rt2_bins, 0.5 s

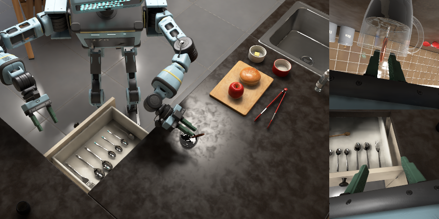R 663 -269 248, 67 42 -61, 68 -68 28, 70. L 753 346 271, 50 78 -38, -84 54 -1, 20. Camera 1590 80 1616, -58 10 -81, 10 99 5

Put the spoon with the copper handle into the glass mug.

0 128 128 128 128 128 128 94 119 114 140 126 130 128 186
